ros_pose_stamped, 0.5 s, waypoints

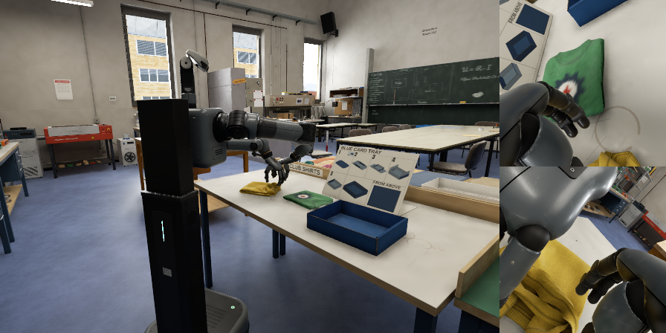R 542 -235 883, -1 18 -98, -1 98 18, 52, tips 17 13 124, 27 80 125, 6 81 125, -16 81 121. L 429 -240 884, 1 13 -99, 0 99 13, 52, tips 17 -12 123, 27 -81 125, 6 -81 124, -16 -81 121. Base. Camera -909 -772 1292, 87 44 -22, 45 -89 -2
right_pose: {position: {x: 0.5420, y: -0.2351, z: 0.8831}, orientation: {x: 0.007, y: -0.996, z: -0.089, w: 0.005}}
right_gripper: {position: 0.0519}
right_thumb: {thumb_x: 0.0171, thumb_y: 0.0126, thumb_z: 0.1237}
right_index: {index_x: 0.0266, index_y: 0.0805, index_z: 0.1247}
right_middle: {middle_x: 0.0056, middle_y: 0.0814, middle_z: 0.1246}
right_ring: {ring_x: -0.0156, ring_y: 0.0808, ring_z: 0.1212}
left_pose: {position: {x: 0.4287, y: -0.2403, z: 0.8840}, orientation: {x: -0.001, y: 0.998, z: 0.067, w: 0.006}}
left_gripper: {position: 0.0523}
left_thumb: {thumb_x: 0.0170, thumb_y: -0.0123, thumb_z: 0.1234}
left_index: {index_x: 0.0267, index_y: -0.0811, index_z: 0.1246}
left_middle: {middle_x: 0.0056, middle_y: -0.0811, middle_z: 0.1243}
left_ring: {ring_x: -0.0156, ring_y: -0.0811, ring_z: 0.1214}
base: {forward: 0.0000, left: 0.0000, turn_left: 0.000}

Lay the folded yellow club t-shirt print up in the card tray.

right_pose: {position: {x: 0.5418, y: -0.0397, z: 0.8804}, orientation: {x: 0.008, y: -1.000, z: 0.024, w: 0.006}}
right_gripper: {position: 0.0520}
right_thumb: {thumb_x: 0.0170, thumb_y: 0.0121, thumb_z: 0.1240}
right_index: {index_x: 0.0267, index_y: 0.0804, index_z: 0.1247}
right_middle: {middle_x: 0.0056, middle_y: 0.0822, middle_z: 0.1244}
right_ring: {ring_x: -0.0157, ring_y: 0.0803, ring_z: 0.1207}
left_pose: {position: {x: 0.4297, y: -0.0399, z: 0.8800}, orientation: {x: 0.001, y: 0.999, z: -0.036, w: 0.004}}
left_gripper: {position: 0.0525}
left_thumb: {thumb_x: 0.0169, thumb_y: -0.0125, thumb_z: 0.1234}
left_index: {index_x: 0.0267, index_y: -0.0808, index_z: 0.1246}
left_middle: {middle_x: 0.0056, middle_y: -0.0812, middle_z: 0.1243}
left_ring: {ring_x: -0.0153, ring_y: -0.0812, ring_z: 0.1213}
